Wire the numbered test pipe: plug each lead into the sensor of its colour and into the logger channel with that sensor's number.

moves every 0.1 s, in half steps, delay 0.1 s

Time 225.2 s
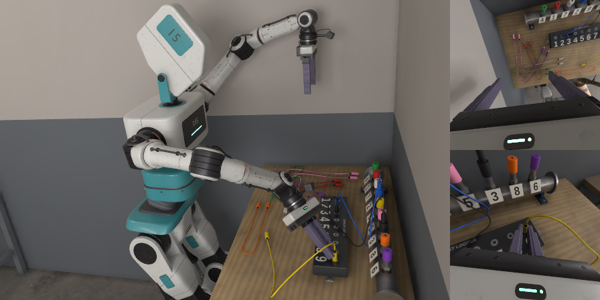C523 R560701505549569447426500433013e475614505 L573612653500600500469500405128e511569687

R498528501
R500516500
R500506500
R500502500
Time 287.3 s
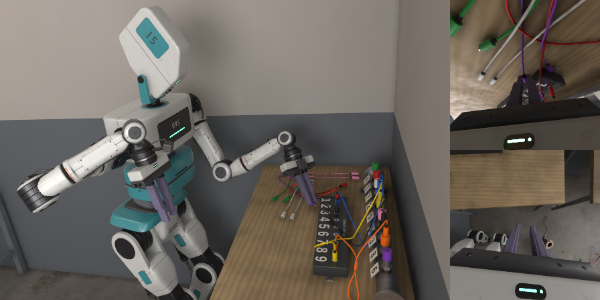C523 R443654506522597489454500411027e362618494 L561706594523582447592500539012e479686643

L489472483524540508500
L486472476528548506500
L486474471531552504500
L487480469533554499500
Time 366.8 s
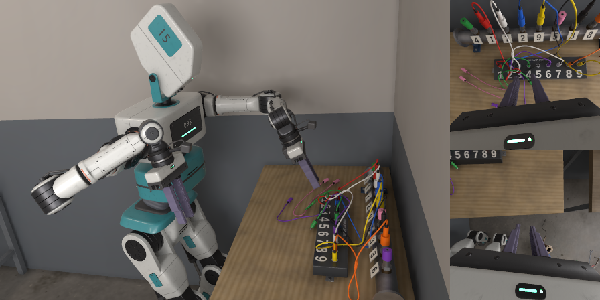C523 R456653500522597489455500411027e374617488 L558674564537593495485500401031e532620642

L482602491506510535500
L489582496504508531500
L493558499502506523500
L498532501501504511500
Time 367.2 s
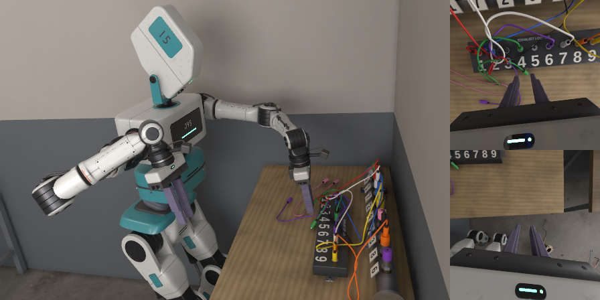C523 R456654500522597489455500411027e375618488 L553695562512599498479500402031e529630637

hold
L500500500500500500500
hold
hold
hold
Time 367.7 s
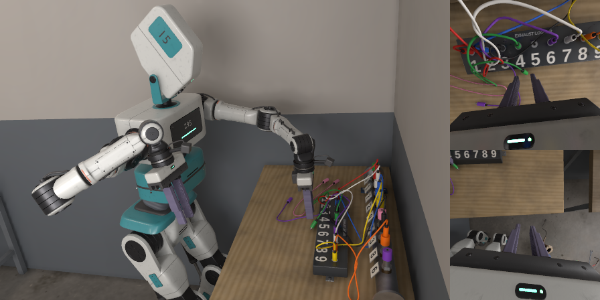C523 R456654500522597489455500411027e375618488 L553699562507600498477500403031e529633636

hold
L503500501
hold
hold
L500498500
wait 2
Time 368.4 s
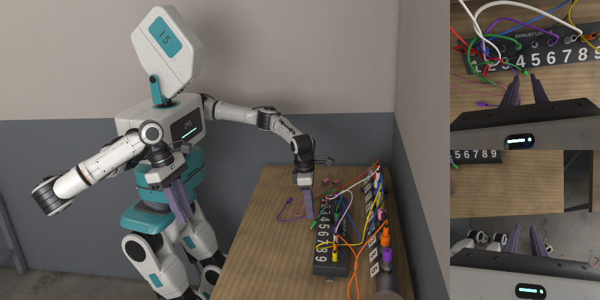C523 R456654500522597489455500411027e375618488 L553699562507600498477500403031e529632636

L505520497
L510538497
L505540497
L501528497
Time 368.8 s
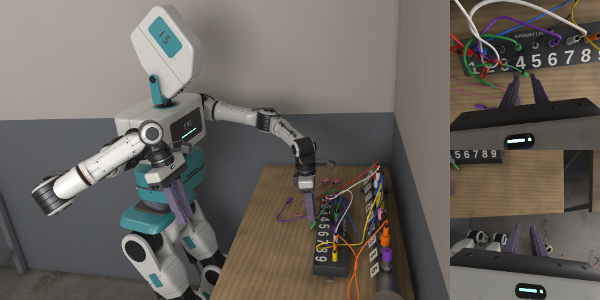C523 R456654500522597489455500411027e375618488 L554703562506600498477500403031e528634635

L500518500
L502510499
L500506500
hold
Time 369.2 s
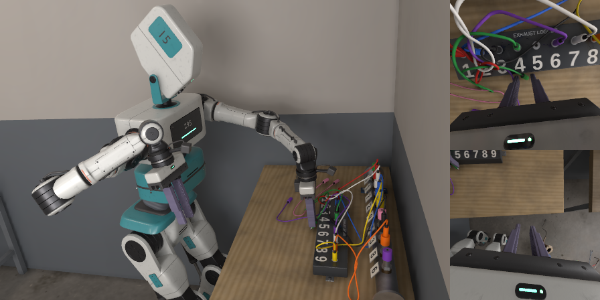C523 R456654500522597489455500411027e375618488 L555708561507600498477500403031e527637634

hold
hold
L500500500500500500469
hold
hold
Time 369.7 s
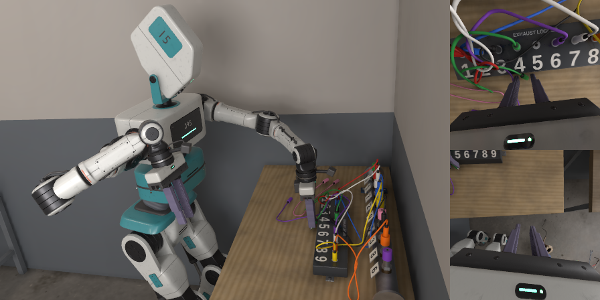C523 R456654500522597489455500411027e375618488 L554708562507600498477500403031e527637634

hold
hold
hold
hold
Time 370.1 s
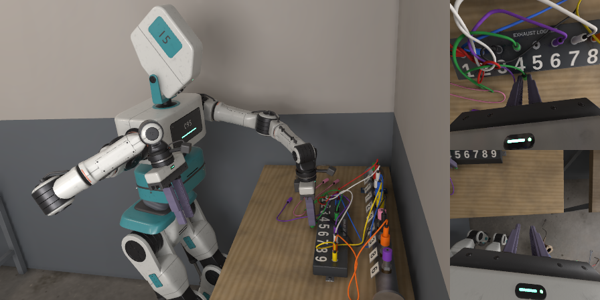C523 R456654500522597489455500411027e375618488 L554708562507600498477500403012e527637634

hold
L488490497
L472474494
L463450492500496496500e506476504
L458432492498494492500e510462506
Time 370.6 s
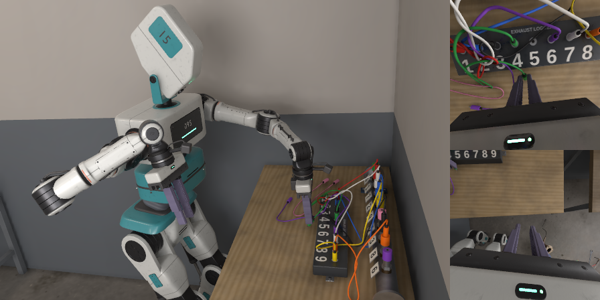C523 R456654500522597489455500411027e375618488 L551704561507600498477500403012e528636635

L462416496498490487500
L472402502497488486500
L490394512497488484500
L510396520498488483500
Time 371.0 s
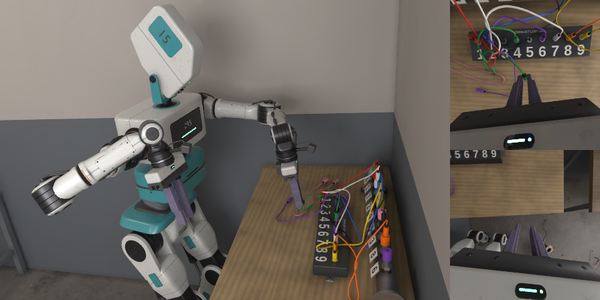C523 R456654500522597489455500411027e374617488 L544684560518598497485499401012e530627637

L540408532499488485500
L565424542499488485500
L583446551500488482500e511466541
L586464549500488482500e510472538
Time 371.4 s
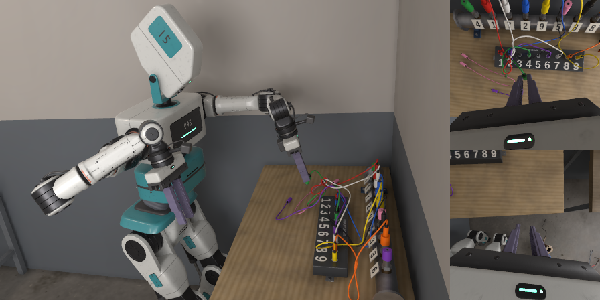C523 R456654500522597489455500411027e374617488 L554665568530595498494500400012e532617642

L555482531e506490526
L519496511500498496500
hold
hold
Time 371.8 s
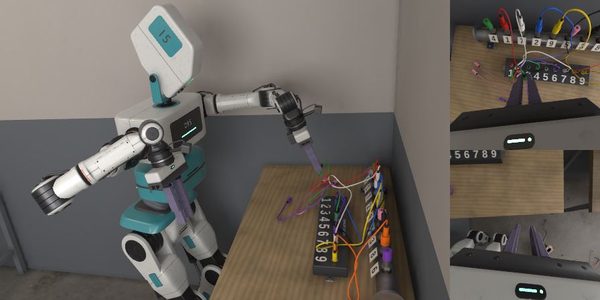C523 R456654500522597489455500411027e374617488 L564662574537593499498500400012e533614648

hold
hold
L526496512500496496500
L553494525500494491500
L572492538501492488500
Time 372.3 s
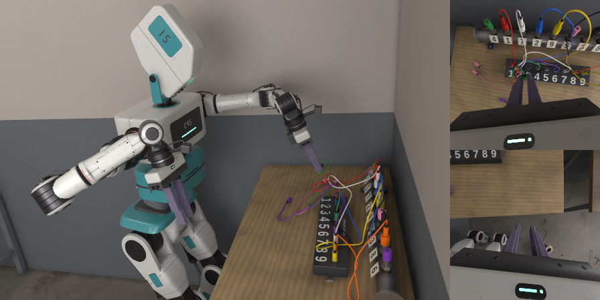C523 R456654500522597489455500411027e374617488 L566662575538592500500500400012e533614648

L582492544502490486500
L586494545501488484500
L588496544500488482500e503494521
L588498544500488482500
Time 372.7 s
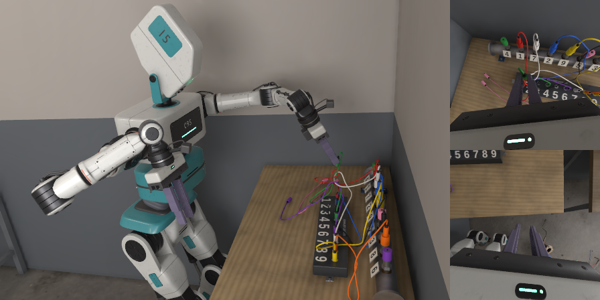C523 R456654500522597489455500411027e374617488 L583660584547588504507500400012e535614653

L588500544501490484500
L586510543504490485500
L586514540503488483500
L585518536503488483500
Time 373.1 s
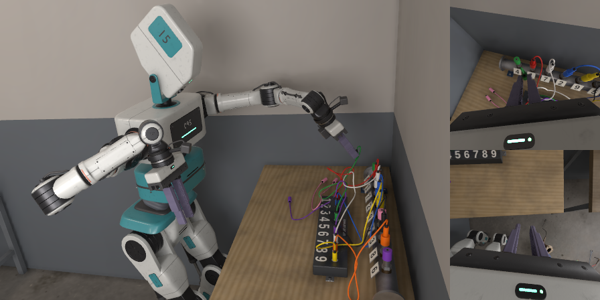C523 R456654500522597489455500411027e374617488 L602661593556582509516500401012e535615656

L577522534503490483500
L562520526502492486500
L545514518501494488500
L522508509501496493500
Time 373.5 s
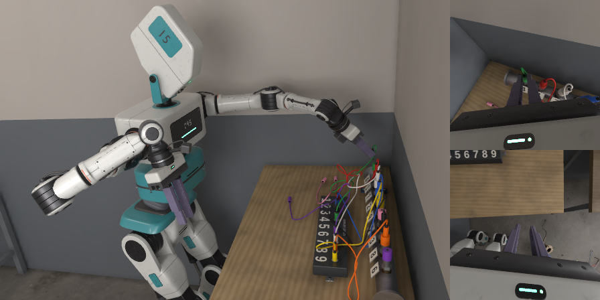C523 R456654500522597489455500411027e374617488 L619666601564575516524500403012e535618653

L508502503
hold
hold
hold
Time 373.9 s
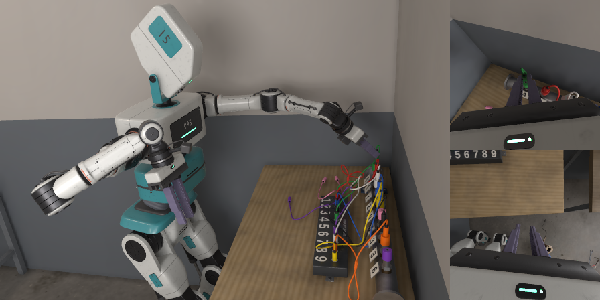C523 R456654500522597489455500411027e374617488 L622667602566573517525500403012e535619652

L498510501
L496522500
L497524499
L500518500e502502499
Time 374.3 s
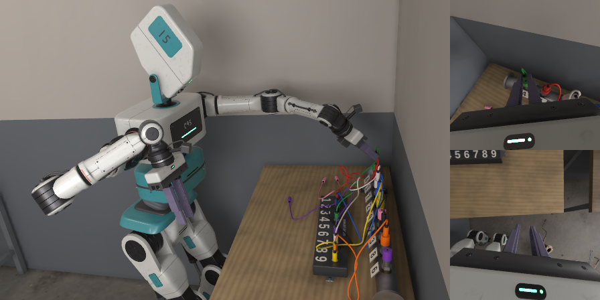C523 R456654500522597489455500411027e374617488 L621670602566573517525500403012e535621653

L500516500
L500520500
L500522500
hold
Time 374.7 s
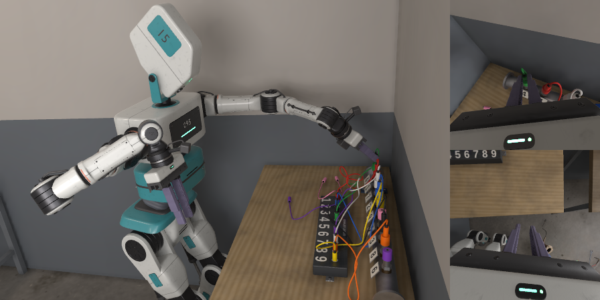C523 R455653500522597489455500411027e374617488 L621670602568572517525499403012e535621653

hold
L500508500
L500498500
L497496499
L495496498
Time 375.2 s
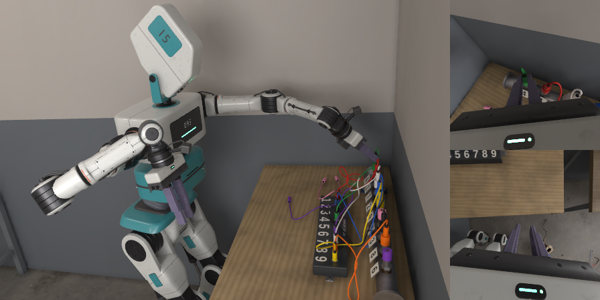C523 R456654500522597489455500411027e374617488 L621670602566573517525500403012e535621653

L496506497
L500518500
L500516500
hold
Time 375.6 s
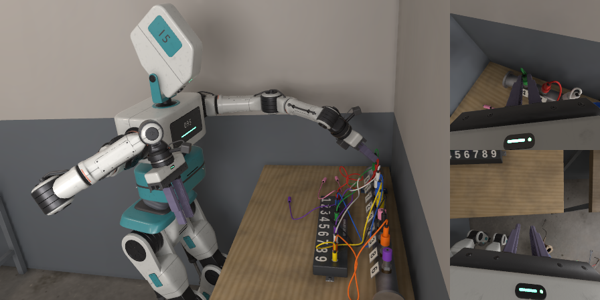C523 R456653500522597489455500411027e374617488 L621671602566573517526500403012e535621653

hold
L500518500
L500526500
L500530500
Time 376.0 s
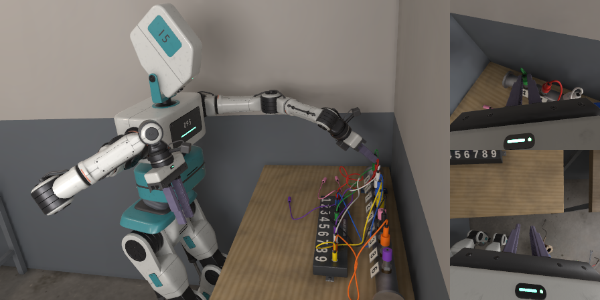C523 R455653500522597489455500411027e374617488 L621672602567572517526499403012e535622653

L500534500501500506500
L500536500499500516500
L502532499497500521500
L497528499498502510500
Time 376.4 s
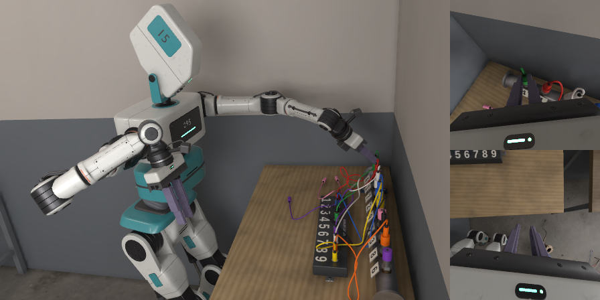C523 R455654500522597489455500411027e374617488 L621673602564575517526500403013e534622652

L495528498501502493500
L493528499505500487500
L492528497505500488500
L492528497500500504500
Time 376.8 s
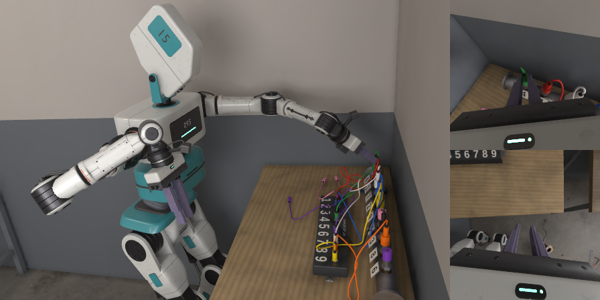C523 R455654500522597489455500411027e374617488 L621673602571567519526500403013e535623653

L495524498494502521500
Re500502500 L495514498496502520500e498488492
L497504499499500512500
L497500499
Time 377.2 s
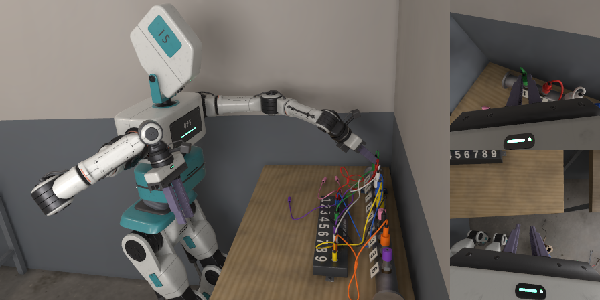C523 R456654500522597489455500411027e374617488 L621673602568572517525500403013e535622653

hold
hold
L497500499501500502514
hold
hold
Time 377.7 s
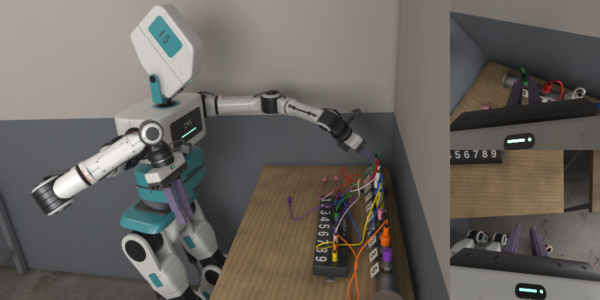C523 R456653500522597489455500411027e374617488 L621673602566573517525500403012e535621652

hold
hold
hold
hold
hold
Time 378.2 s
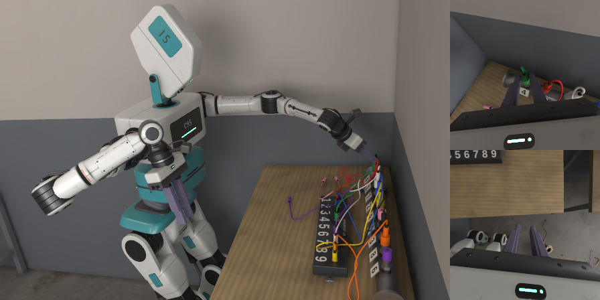C523 R456654500522597489455500411027e374617488 L621673602566573518525501403026e535621652

L485488496
L469474491
L462466490
L460464491498500501500
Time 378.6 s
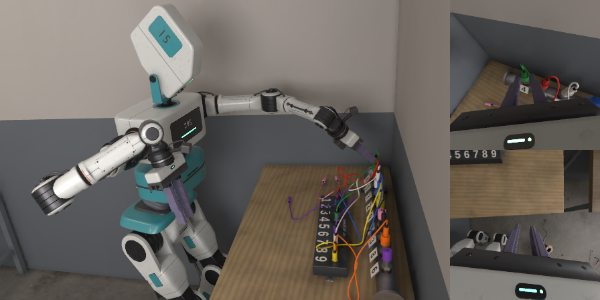C523 R456654500522597489455500411027e374617488 L616669600566573517525500403026e535620654

L462464490496500506500
L462466490497500512500
L459466489496500520500
L459464489495500522500
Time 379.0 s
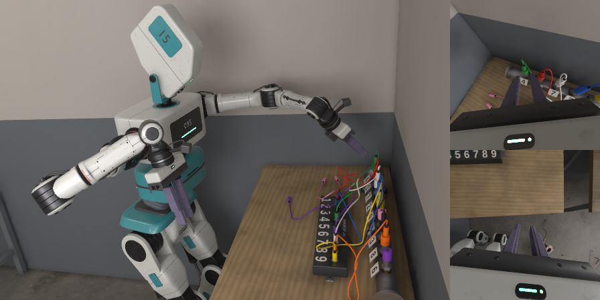C523 R456654500522597489455500411027e374617488 L608661598561577516525500403026e535616656

L462464490496500520500
L466466490496500515500
L479478494498498510500
hold
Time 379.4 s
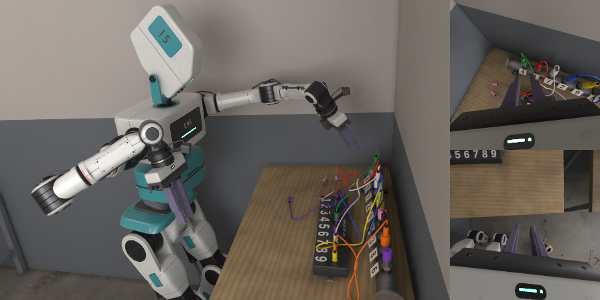C523 R456654500522597489455500411027e374617488 L600653596550585513525500403026e534611654

L500502500500500500500
hold
hold
L500500500
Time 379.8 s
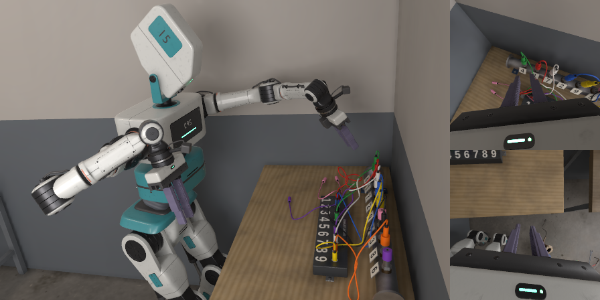C523 R456654500522597489455500411027e374617488 L599653596550586513525500403026e534611654

L498502501503502501500
L499506503507508501500e499494503
L499514507512516503500
L497522512520522504500
L495532516528530506500
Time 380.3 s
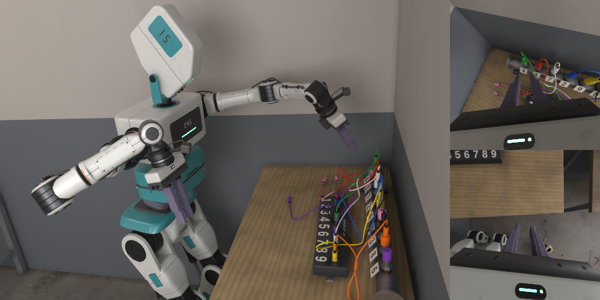C523 R456654500522597489455500411027e374617488 L599655597550586514519505402026e534610654

L494538521535538507500e501502506
L493544526541544511500e500498504
L493548530545548514500e501502506
L491552536549554518500e503506505
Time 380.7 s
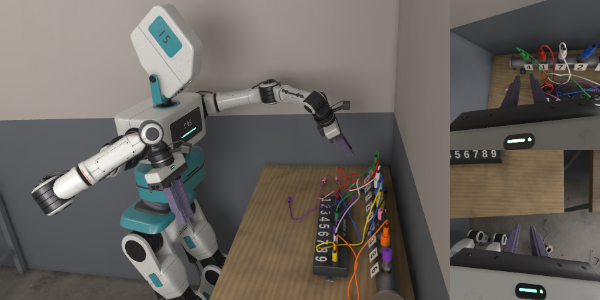C523 R456654500522597489455500411027e374617488 L598663601550584522491531405026e534611655

L487558542555556522500e501508506
L485562547557558526500e501506506
L483562553557558530500e501504506
L483560557556558533500e502506508
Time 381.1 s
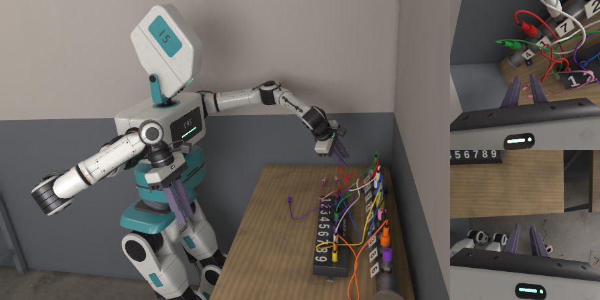C523 R456654500522597489455500411027e374617488 L595676610549580535448558437026e535612656

L482560562557558534500e502506513
L481558565556554537500e502508508
L479554566552550539500e502508508
L478548564549546541500e501504506
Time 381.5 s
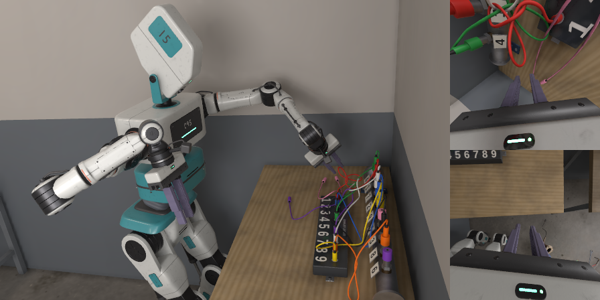C523 R456653500522597489455500411027e374617488 L591689624546575548417556493026e535614659

L479542562545542538500e501504506
L481536556539538534500e502506508
L483530551534530532500e501504506
L486524545529524528500e500502504
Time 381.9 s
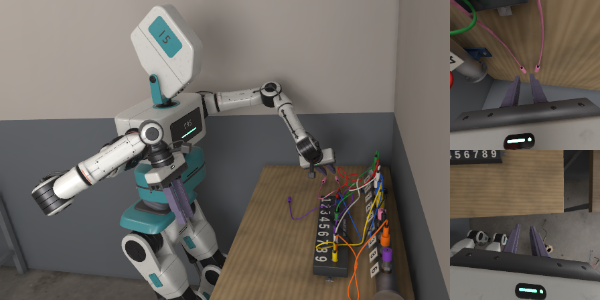C523 R456654500522597489455500411027e375617488 L587698638543569558411525537026e535615660

L488518535522518523500e500502504
L490512525514512515500e500500504
L495506513508508507500
hold
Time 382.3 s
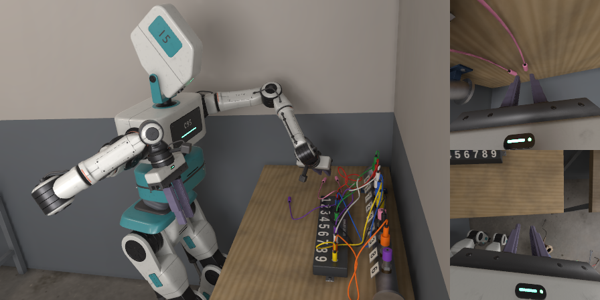C523 R456654500522597489455500411027e374617488 L584703646540566563415502552026e536615661

L500500500
hold
hold
L499516498500496500500e501520497
L497532499500494500500e502540499
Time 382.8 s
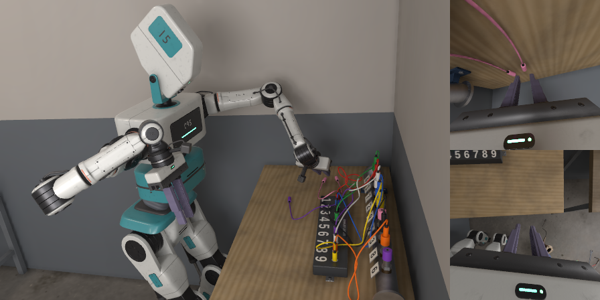C523 R456653500522597489455500411027e374617488 L584703646541565564415501553026e536615661

L498534501
L501526502500498500500
L502518499
L499512498
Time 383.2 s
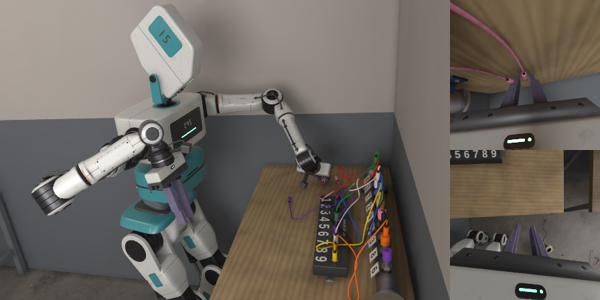C523 R456654500522597489455500411027e374617488 L584710646538565565414500551026e536622660

L500506500
L500502500
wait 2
L500500500500500500473
hold
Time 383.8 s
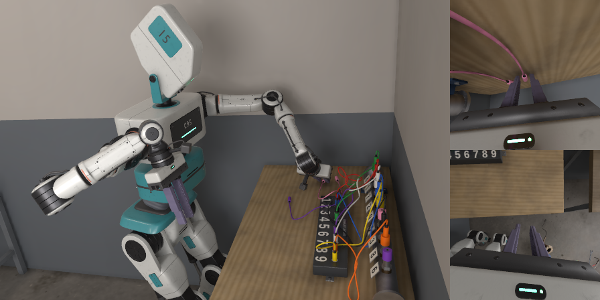C523 R456654500522597489455500411027e374617488 L584711646539565565414500551026e536623660

hold
hold
hold
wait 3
L500480500
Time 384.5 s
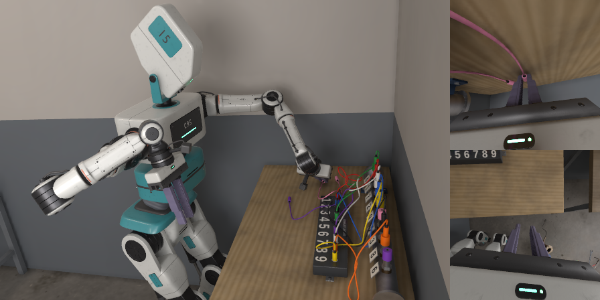C523 R456654500522597489455500411027e374617488 L584711646539565565414500551012e536623660

L500458500498500501500
L496442495491494504500
L488436486485486510500
L478432469478476513500
